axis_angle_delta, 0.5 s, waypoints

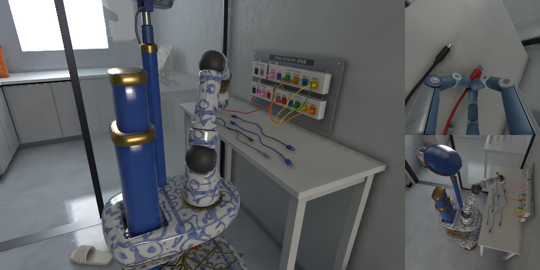R 391 507 35, 19 59 -79, 94 11 31, 1, tips 0 -11 132, 4 2 130, -9 6 132. Base. Camera -255 -726 443, 37 84 -39, 91 -41 -1

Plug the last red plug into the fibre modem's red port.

position: -0.7 -9.7 5.1; rotation: -0.01 0.05 -1.00 24.6; gripper: 0.0; thumb: 0.0 0.8 -0.5; index: -0.8 -0.5 -0.5; middle: 1.0 -0.7 -0.7
base: 0.0 0.0 0.0
